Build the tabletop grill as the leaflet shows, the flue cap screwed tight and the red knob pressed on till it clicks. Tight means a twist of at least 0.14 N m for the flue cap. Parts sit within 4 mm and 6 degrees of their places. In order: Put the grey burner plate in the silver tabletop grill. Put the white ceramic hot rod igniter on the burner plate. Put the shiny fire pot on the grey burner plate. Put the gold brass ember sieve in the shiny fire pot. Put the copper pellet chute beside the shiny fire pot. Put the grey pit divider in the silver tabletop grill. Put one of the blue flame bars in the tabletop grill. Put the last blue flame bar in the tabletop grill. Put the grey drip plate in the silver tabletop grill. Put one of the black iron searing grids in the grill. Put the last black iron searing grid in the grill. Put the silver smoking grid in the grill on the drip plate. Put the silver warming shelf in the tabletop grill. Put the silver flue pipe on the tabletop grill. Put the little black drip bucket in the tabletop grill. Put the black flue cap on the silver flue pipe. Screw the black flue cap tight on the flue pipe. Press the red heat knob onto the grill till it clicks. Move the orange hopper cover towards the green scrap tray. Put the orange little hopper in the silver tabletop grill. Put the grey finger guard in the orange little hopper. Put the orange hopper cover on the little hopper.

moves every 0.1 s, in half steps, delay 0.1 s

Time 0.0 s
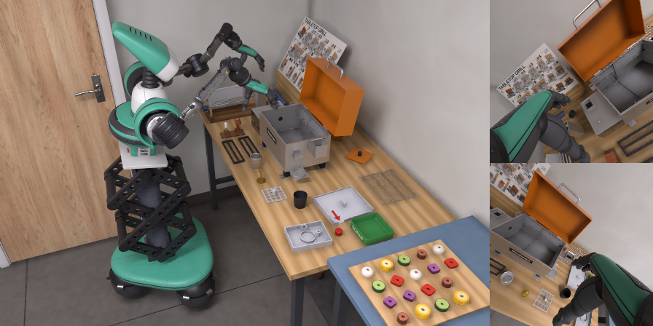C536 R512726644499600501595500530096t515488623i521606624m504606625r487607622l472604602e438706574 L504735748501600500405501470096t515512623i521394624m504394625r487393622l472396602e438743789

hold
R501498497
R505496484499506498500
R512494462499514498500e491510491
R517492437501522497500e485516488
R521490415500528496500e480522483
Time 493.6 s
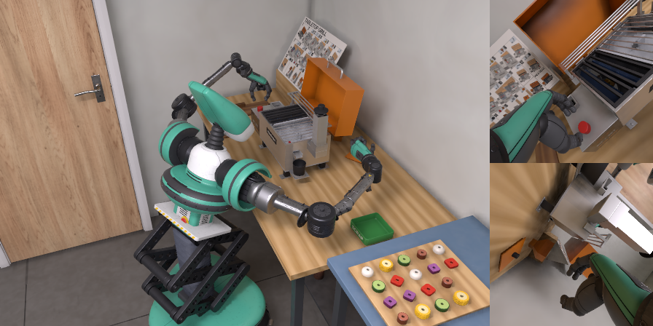C536 R621782657550505587414495550038t515520624i524573625m506573625r490540566l479539560e562779542 L515770749500600497401500485041t515481624i524426626m507425625r490460566l478461560e424772737

R492520502
R497508499497498499500
hold
hold
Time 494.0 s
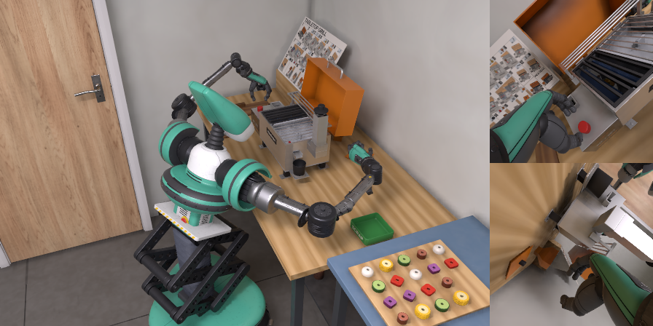C536 R620787657546508588411500546038t515520624i524573625m506573625r490540566l479539560e562780543 L515770749500600497401500485041t515481624i524426626m507425625r490460566l478461560e424772737

hold
R496508509500498500500t500496500i500504500m501504500
R491520518498494501500t500491500i500510500m501510500
R487534527498488501500t500486500i500515500m500515500
R485542533497486499500t500483500i500517500m500517500
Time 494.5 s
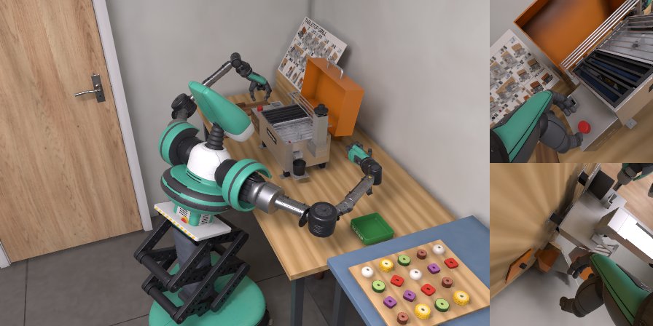C536 R618789659544509590410500544050t515515624i524580625m507580625r490540566l479539560e563781544 L514770749500600497401500485041t515481624i524426626m507425625r490460566l478461560e424772737

R483542541497486499500t500482500i500517500m500517500
R480534547496488502500t500482499i500516500m500517500
R479520554498492501500t500487498i500511499m500513500
R478510561i500506499
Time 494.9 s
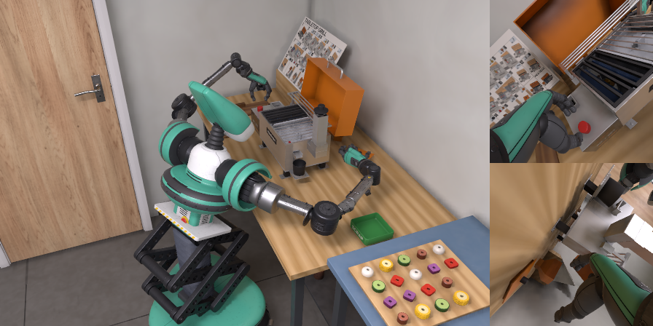C536 R614798670534510593406500534096t515491624i524603625m506604625r490540566l479539560e568787553 L515770749500600497401500485041t515481624i524426626m507425625r490460566l478461560e424772737

R478504566500498500500
R478502566
R478500566500496500500
R477502564
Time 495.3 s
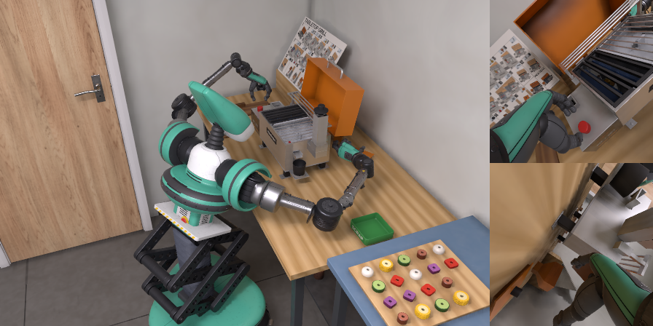C536 R610798682533510594406500533096t515488623i524606624m506606625r490540566l479539560e570789559 L515770749500600497401500485041t515481624i524426626m507425625r490460566l478461560e424772737

R477502564500498500500
R481504562500498500500e511502546
R482500557500496500500
R485500549
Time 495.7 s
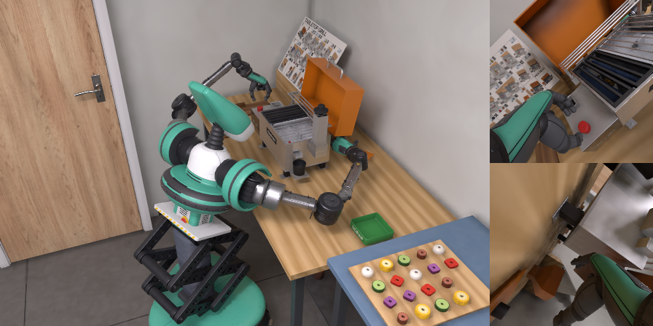C536 R605799697530510595405501530096t515488623i524606624m506606625r490540566l479539560e573791571 L515770749500600497401500485041t515481624i524426626m507425625r490460566l478461560e424772737

R487504543501498502500
R491502539
R490500537500498500500
R490500537
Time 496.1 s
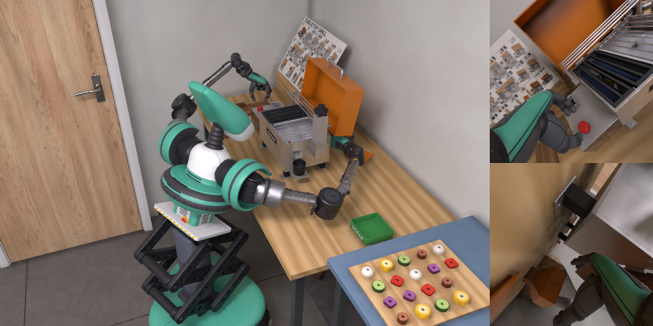C536 R603800704529510595404500529096t515488623i524606624m506606625r490540566l479539560e574792577 L515770749500600497401500485041t515481624i524426626m507425625r490460566l478461560e424772737

R490502537500498500500
R492504536500498500500
R493502531500498500500
R493500522
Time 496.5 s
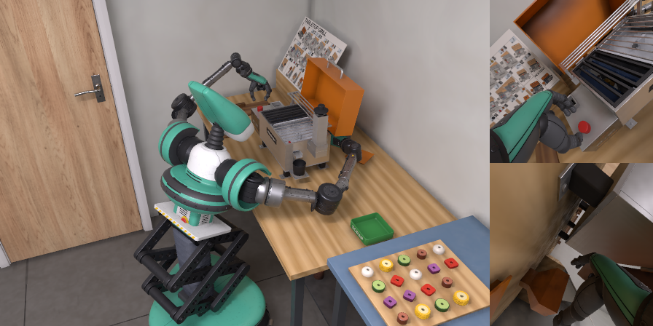C536 R600800713527510596404500527096t515488623i524606624m506606625r490540566l479539560e574793586 L515770749500600497401500485041t515481624i524426626m507425625r490460566l478461560e424772737

R497500511
hold
hold
R499498498
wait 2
